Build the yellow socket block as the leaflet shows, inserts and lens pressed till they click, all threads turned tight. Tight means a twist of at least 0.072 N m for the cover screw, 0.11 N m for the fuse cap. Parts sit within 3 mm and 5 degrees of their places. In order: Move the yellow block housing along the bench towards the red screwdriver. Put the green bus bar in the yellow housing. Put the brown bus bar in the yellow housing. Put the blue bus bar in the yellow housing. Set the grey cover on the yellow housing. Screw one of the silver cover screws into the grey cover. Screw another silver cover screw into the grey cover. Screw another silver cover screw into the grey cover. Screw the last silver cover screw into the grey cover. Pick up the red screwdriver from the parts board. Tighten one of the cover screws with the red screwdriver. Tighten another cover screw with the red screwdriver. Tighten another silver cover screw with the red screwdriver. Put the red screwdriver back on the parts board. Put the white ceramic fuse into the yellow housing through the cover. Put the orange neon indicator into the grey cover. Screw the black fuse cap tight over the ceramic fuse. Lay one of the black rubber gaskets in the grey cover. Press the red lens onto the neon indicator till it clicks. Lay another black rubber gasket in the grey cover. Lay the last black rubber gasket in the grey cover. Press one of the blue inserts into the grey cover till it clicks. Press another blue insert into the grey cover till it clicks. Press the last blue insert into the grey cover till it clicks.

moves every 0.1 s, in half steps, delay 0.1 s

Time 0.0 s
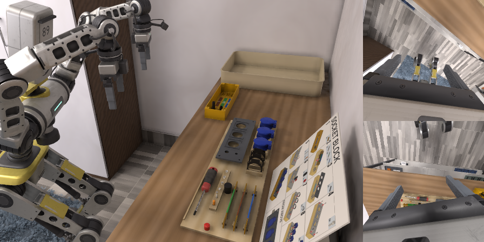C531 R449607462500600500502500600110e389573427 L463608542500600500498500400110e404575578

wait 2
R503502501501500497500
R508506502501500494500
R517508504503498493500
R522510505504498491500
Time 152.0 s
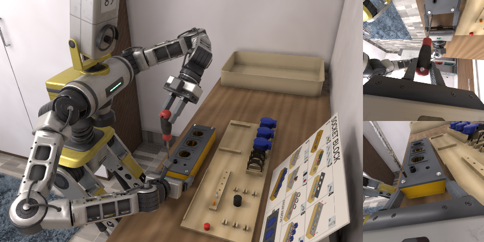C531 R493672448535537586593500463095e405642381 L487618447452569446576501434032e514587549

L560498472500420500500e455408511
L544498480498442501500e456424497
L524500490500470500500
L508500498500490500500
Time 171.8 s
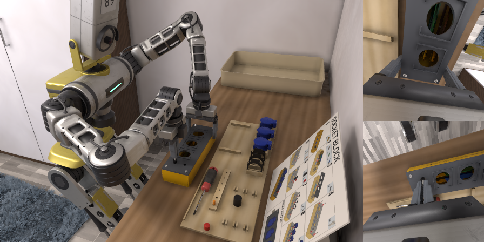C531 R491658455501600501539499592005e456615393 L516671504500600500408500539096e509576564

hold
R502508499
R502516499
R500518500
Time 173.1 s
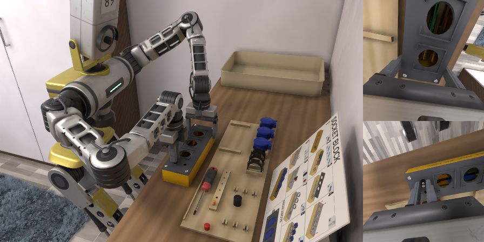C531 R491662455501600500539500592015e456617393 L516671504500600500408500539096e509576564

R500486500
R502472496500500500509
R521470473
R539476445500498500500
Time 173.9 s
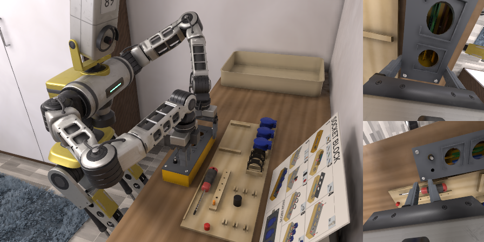C531 R502656440501600500538499593024e452614389 L516671504500600500408500539096e509576564

R562504415
R560508418498498501500
R549526435
R534542453
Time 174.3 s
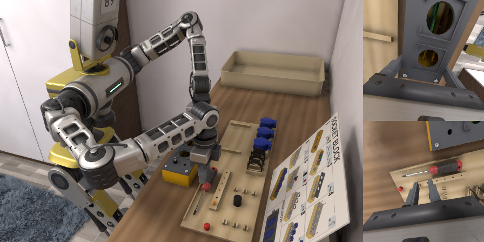C531 R515657421500600501537499593024e452614389 L516671504500600500408500539096e509576564

R519548474
R508542490
R502524499
hold
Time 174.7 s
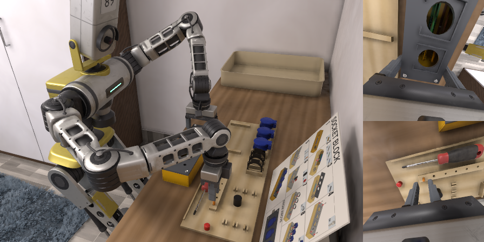C531 R520666415500600500536500593024e453617390 L516671504500600500408500539096e509576564

hold
R500500500
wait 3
R500510500500500500492
R500520500
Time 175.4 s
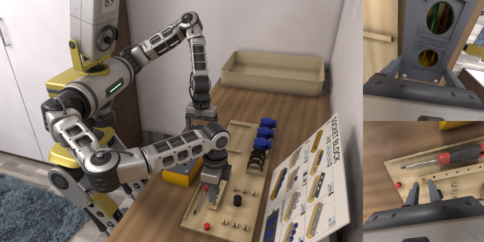C531 R520667415500600500536500593024e453618390 L516671504500600500408500539096e509576564

R500524500
R500520500
R500512500
hold
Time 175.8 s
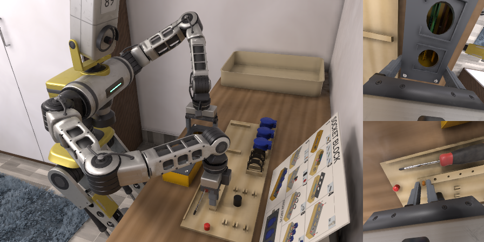C531 R520671415500600500536500593016e452620390 L516671504500600500408500539096e509576564

hold
R501500502500500500484
hold
R500498500
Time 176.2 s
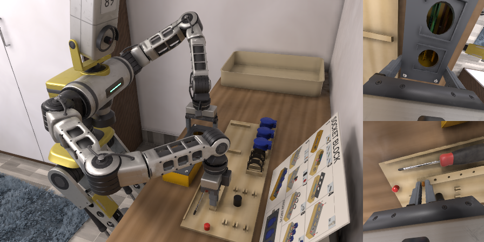C531 R520672415500600500536500593006e453620390 L516671504500600500408500539096e509576564

hold
hold
hold
R500484500
R498464501
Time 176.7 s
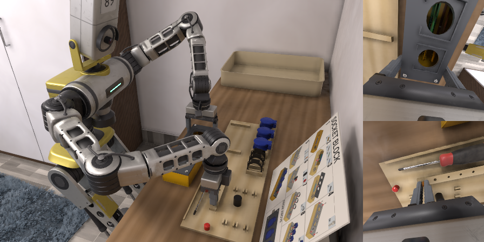C531 R520672415500600500536500593006e453620390 L516671504500600500408500539096e509576564

R494442509
R488432522
R472444550
R457468576500502500500
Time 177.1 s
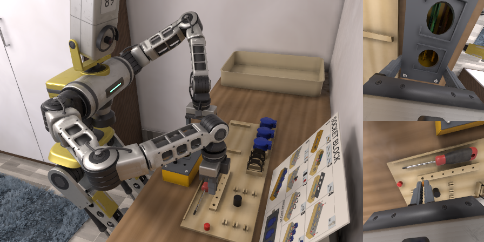C531 R519660417500600500536500593006e453615390 L516671504500600500408500539096e509576564

R449488588e500494500
R447496594501502502500e510496508
R446500595501502502500e513498510
R447502589e520506518
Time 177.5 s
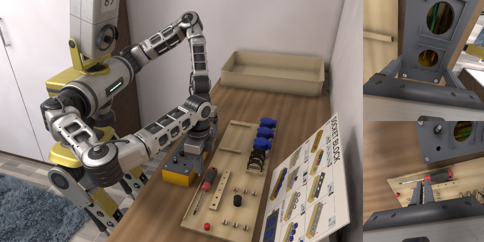C531 R509656435500600499538500593006e453613391 L516671504500600500408500539096e509576564

R460504569500502500500e520504518
R474504546
R486504523
hold
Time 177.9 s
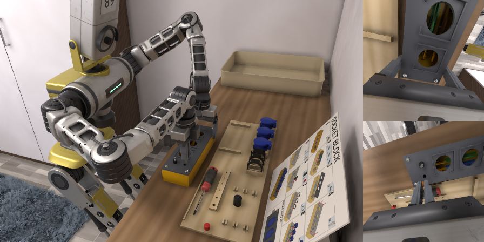C531 R500657451500600499539501592006e457614394 L516671504500600500408500539096e509577564

hold
R502500499
hold
hold
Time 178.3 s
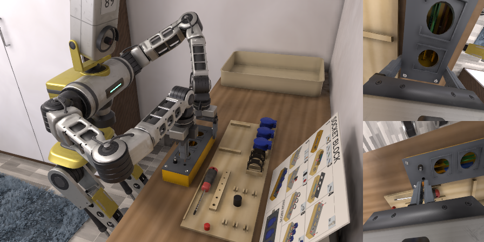C531 R499657452500600500539500592006e458614394 L516671504500600500408500539096e509577564

hold
R501512502502500499500
R501524502
R500526500
R500522500
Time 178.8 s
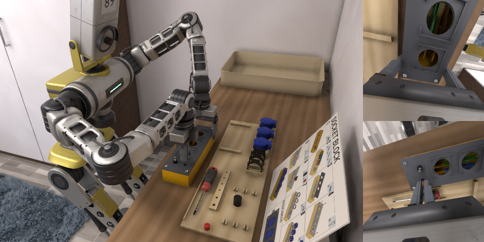C531 R499660452501600500539500592006e457615394 L516671504500600500408500539096e509577564

R500520500
R499520498
R499512498
R500504500
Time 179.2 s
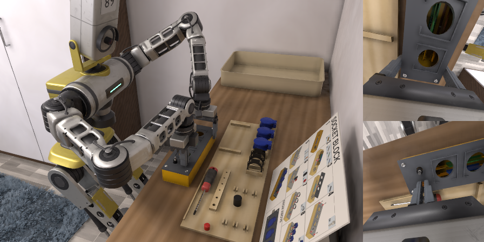C531 R499664452501600500539500592006e457617394 L516671504500600500408500539096e509577564

hold
hold
R500500500500500500510
R500500500500500500509
hold
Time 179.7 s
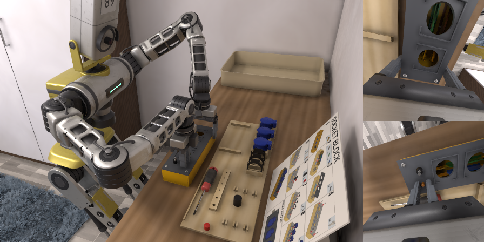C531 R499665452501600500539500592016e457618394 L516671504500600500408500539096e509577564

hold
R500498500
R500484500
R504470495500500500529
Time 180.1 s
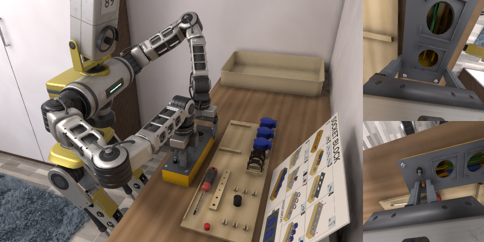C531 R499664452501600500539500592015e457618394 L516671504500600500408500539096e509577564

R524464478
R549466458
R568478442500498500500
R577494431
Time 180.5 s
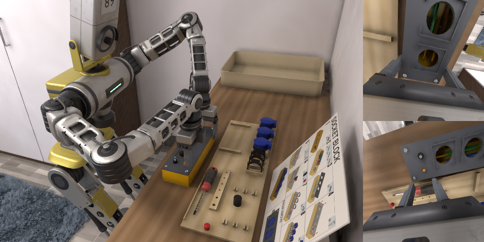C531 R507657445501600500539499592044e457614394 L516671504500600500408500539096e509577564

R581500426
R584502427500498500500
R583502428
R581506429499498498500
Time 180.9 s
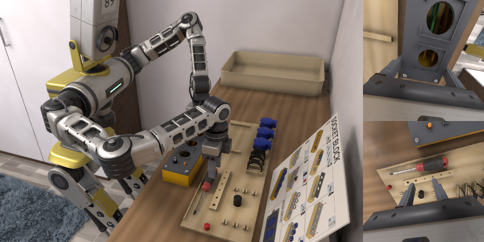C531 R525656430500600501537499593044e460613396 L516671504500600500408500539096e509577564

R568520439
R551538457497498499500
R530548477
R514546492
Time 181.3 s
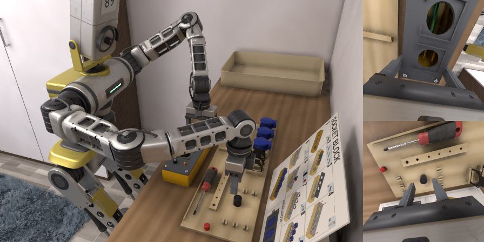C531 R537662418499600500536500593044e466613404 L516671504500600500408500539096e509577564

R503528498
hold
hold
hold
R500502500
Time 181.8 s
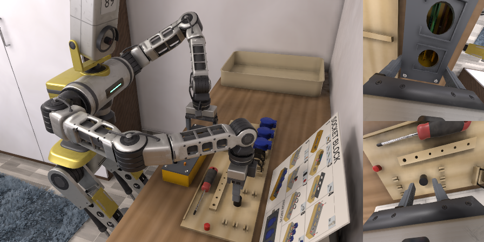C531 R538667417500600500536500593044e467615405 L516671504500600500408500539096e509577564

hold
hold
hold
R500514500500500500489
R500526500
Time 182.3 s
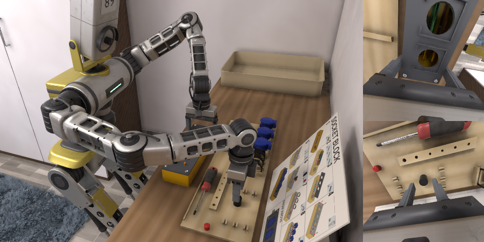C531 R538667417500600500536500593044e467616405 L516671504500600500408500539096e509577564

R502530499
R503526501
R500516500
hold
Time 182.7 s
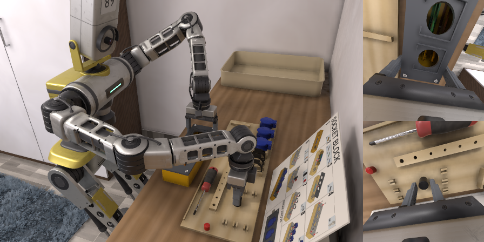C531 R539673417500600500536500593033e467618406 L516671504500600500408500539096e509577564

hold
R500500500500500500467
hold
hold
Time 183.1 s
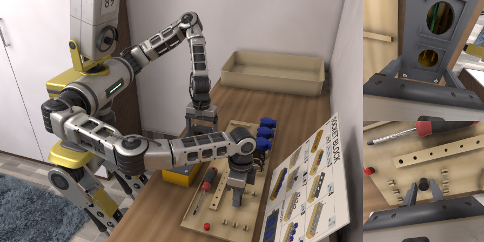C531 R539673417500600500536500593024e467619406 L516671504500600500408500539096e509577564

hold
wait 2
R501486502
R498470501
R497446502
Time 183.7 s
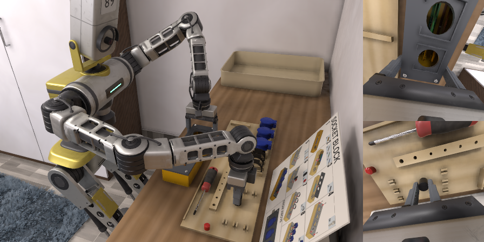C531 R539671417500600500536500593024e467618406 L516671504500600500408500539096e509577564

R491428505500496500500
R475428520500484500500
R453442538500472500500
R434468553501462502500
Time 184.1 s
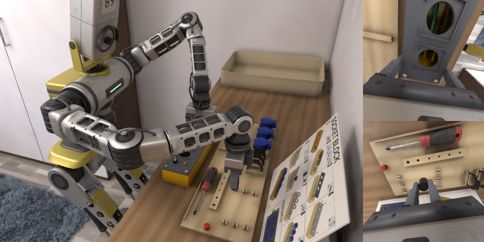C531 R534657421501600500528500596024e466612403 L516671504500600500408500539096e509577564

R420490561501454502500
R416502566501450502500
R414502567501450502500
R414502567501450502500
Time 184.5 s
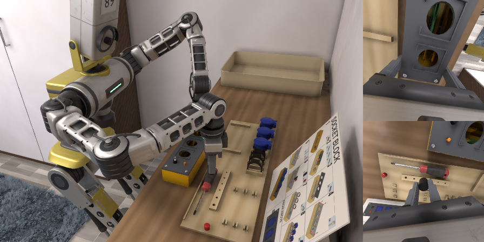C531 R517654434501600500494500600024e459612395 L516671504500600500408500539096e509577564

R414502567501450502500
R417502568501450502500
R420502565501452502500
R437502550501462502500
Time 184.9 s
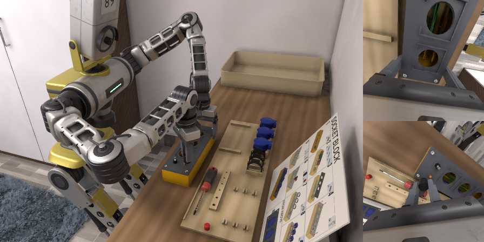C531 R499654449501600500458501591024e456613392 L516671504500600500408500539096e509577564

R455502534501474502500
R477502519501486502500
hold
R500500500500500500500
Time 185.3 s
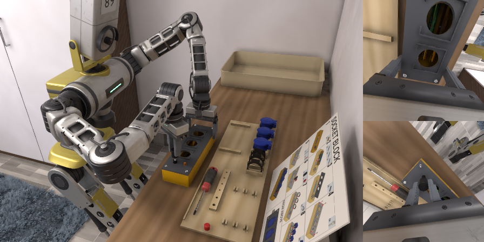C531 R491655455500600500443500582024e456613393 L516671504500600500408500539096e509577564

hold
hold
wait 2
R501514502
R501524502
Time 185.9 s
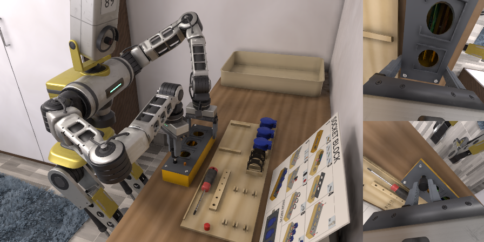C531 R491655455500600500443500582024e456613393 L516671504500600500408500539096e509577564

R500524500
R500518500
R500514500
R500510500
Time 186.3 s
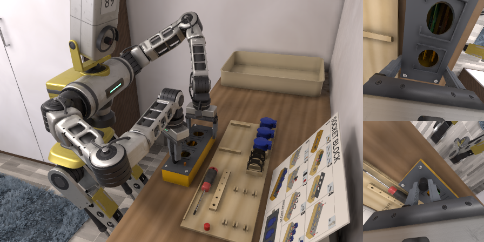C531 R491660455500600500443500582024e456616393 L516671504500600500408500539096e509577564

R500506500
R500504500
hold
hold
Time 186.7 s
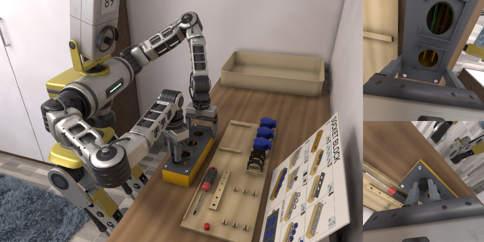C531 R491661455501600500443500582023e456616393 L516671504500600500408500539096e509577564

R500504500500546500500
R500504500500592500500
R500504500503610501500
R500504500503610501500e496496498
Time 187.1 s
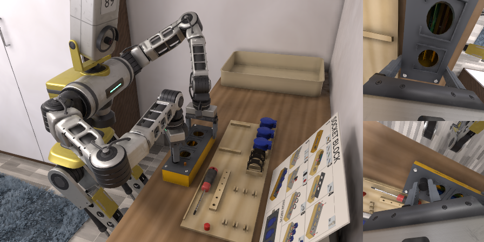C531 R491661455501600500483500599023e456617393 L516671504500600500408500539096e509577564

R500504500500610500500
R500504500502610499500
R500504500503610501500
R500504500502610499500
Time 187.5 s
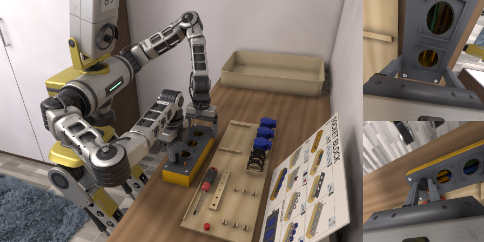C531 R491661455500600500562500579023e456616393 L516671504500600500408500539096e509576564

R500504500502610499500
R500504500502610499500
R500504500502610499500
R500504500502610499500
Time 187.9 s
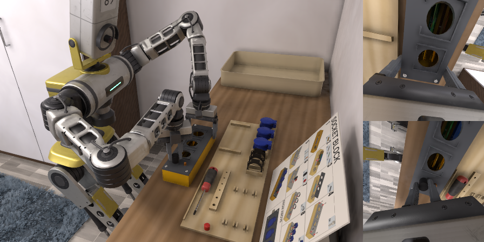C531 R491661455500600500600500508023e456617393 L516671504500600500408500539096e509576564

R500504500502610499500
R500504500502608499500e498498497
R500504500502608499500
R500504500500610500500
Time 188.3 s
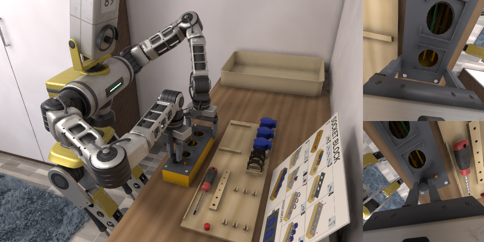C531 R491661455500600500573500432023e456617393 L516671504500600500408500539096e509576564

R499504498500610500500
R500504500500610500500
R500504500500610500500
R500504500502610499500
